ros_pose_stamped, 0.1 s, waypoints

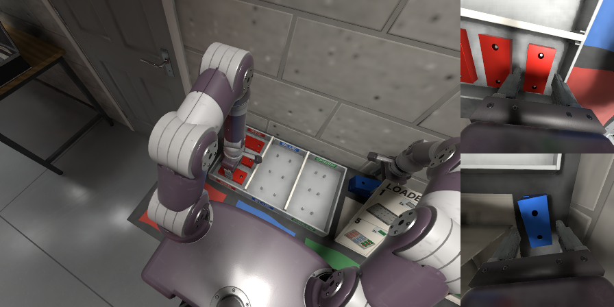R 531 -313 86, 0 1 -100, 98 19 0, 74. L 331 196 66, 0 0 -100, -100 1 0, 63. Base. Camera 2 32 819, 44 24 -86, 48 -88 0
right_pose: {position: {x: 0.5310, y: -0.3126, z: 0.0855}, orientation: {x: -0.635, y: -0.772, z: -0.003, w: 0.003}}
right_gripper: {position: 0.0738}
left_pose: {position: {x: 0.3312, y: 0.1962, z: 0.0660}, orientation: {x: 0.705, y: -0.709, z: 0.002, w: 0.002}}
left_gripper: {position: 0.0625}
base: {forward: 0.0000, left: 0.0000, turn_left: 0.000}

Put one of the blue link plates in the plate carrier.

right_pose: {position: {x: 0.5300, y: -0.3109, z: 0.0795}, orientation: {x: -0.632, y: -0.775, z: -0.002, w: -0.001}}
left_pose: {position: {x: 0.3265, y: 0.2050, z: 0.0960}, orientation: {x: 0.705, y: -0.709, z: 0.002, w: 0.000}}
base: {forward: 0.0006, left: 0.0001, turn_left: 0.000}
